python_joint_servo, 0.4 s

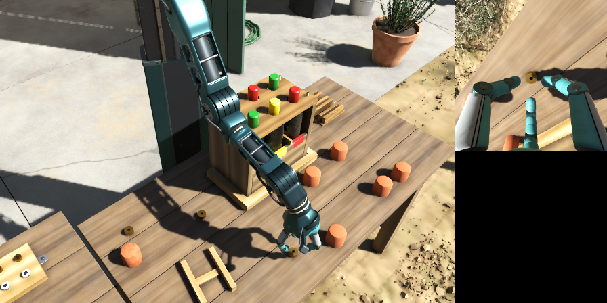R joints -23 25 57 17 -45 153, 532 216 65, 0 0 -100, -74 -67 0, 43, tips 0 -30 153, 26 15 152, -26 15 152. Torso joints 744. Base. Camera 1049 -111 1037, -68 17 -72, 24 97 0
arm.servo_j([-0.400, 0.442, 1.000, 0.297, -0.793, 2.669])
arm.gripper.move(0.043)
arm.move_thumb(0.000, -0.030, 0.153)
arm.move_index(0.026, 0.015, 0.152)
arm.move_middle(-0.026, 0.015, 0.152)
torso.move(0.744)
base.move(0.000, 0.000, 0.000)

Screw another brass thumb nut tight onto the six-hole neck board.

arm.servo_j([-0.400, 0.463, 0.900, 0.324, -0.717, 2.633])
arm.move_thumb(0.000, -0.029, 0.152)
arm.move_middle(-0.026, 0.014, 0.153)
